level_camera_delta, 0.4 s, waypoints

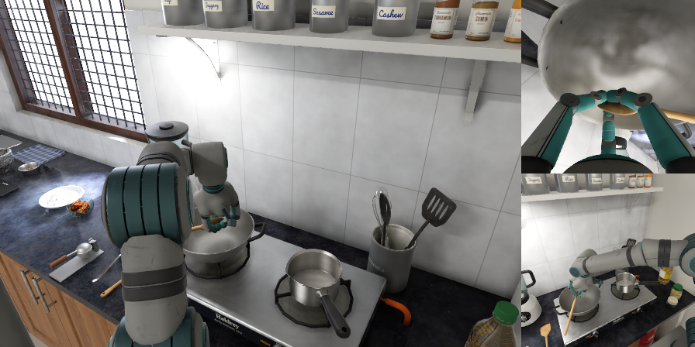R -144 660 893, -4 94 35, -100 -5 1, 2, tips 0 -11 177, 8 0 175, -11 7 178. Camera 756, -1 48 88, 100 3 0

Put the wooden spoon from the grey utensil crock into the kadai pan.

R500522508501500500498t500515491i481495487m520484483
